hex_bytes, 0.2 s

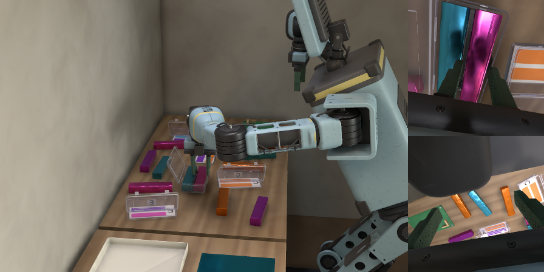R 347 627 2110, 0 100 0, -29 0 -96, 110. L -13 901 1944, 1 100 0, 99 -1 -13, 39. Base. Camera 950, 0 37 93, 100 0 0

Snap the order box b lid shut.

8008008008008008000008018007FA8008008008CE800800800
